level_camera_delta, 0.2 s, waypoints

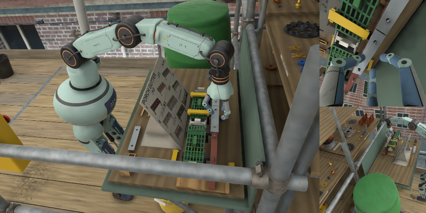R 167 664 710, 3 100 -2, 98 -4 -20, 41, tips 0 -29 146, 24 14 147, -25 14 146. Base. Camera 879, -7 65 76, 99 11 0

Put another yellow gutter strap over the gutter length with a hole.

R532487515496502487491t500504500i496497500m504498500 B500500500
